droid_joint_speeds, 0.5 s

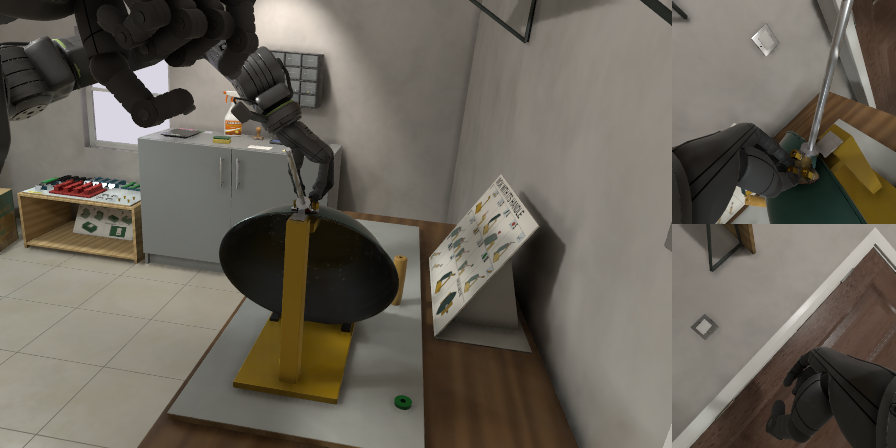R joints 84 63 -56 113 42 -65 50, 602 -279 509, 64 0 -77, 77 0 64, 11, tips 14 23 91, 14 56 92, 5 36 62, -8 34 55, -17 33 50. L joints 123 51 -124 108 75 -54 60, 565 215 313, 0 0 -100, -100 6 0, 2, tips 14 -31 105, 18 -49 107, 4 -43 103, -11 -40 102, -23 -41 92. Torso joints 784. Base. Camera 701 -532 538, -11 94 -33, 99 15 8

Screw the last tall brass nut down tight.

[0.00, 0.00, 0.00, 0.00, 0.00, 0.00, 0.00, 0.87, 0.000, 0.000, 0.000, 0.000, 0.000, 0.000, 0.000, 0.000, 0.000, 0.000, 0.000, 0.000, 0.000, 0.000, 0.000, 0.00, 0.00, 0.00, 0.00, 0.00, 0.00, 0.00, 0.88, -0.003, 0.024, 0.005, 0.000, -0.023, 0.003, 0.000, -0.009, 0.000, 0.000, -0.010, 0.000, 0.000, -0.009, 0.000, 0.000, 0.000, 0.000, 0.000]
